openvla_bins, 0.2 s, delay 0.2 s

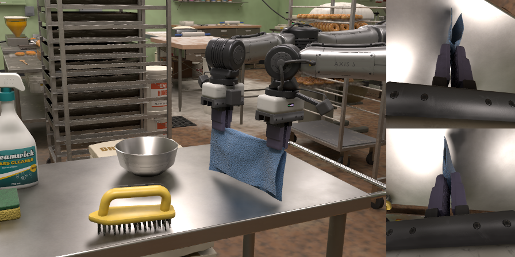R 69 -9 1139, -4 97 24, 79 -11 60, 7. L 181 30 998, -4 97 24, -79 11 -60, 7. Base. Camera 423, 1 -96 -26

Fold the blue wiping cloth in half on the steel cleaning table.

128 128 128 128 128 128 13 128 128 128 128 128 128 11 128 128 128
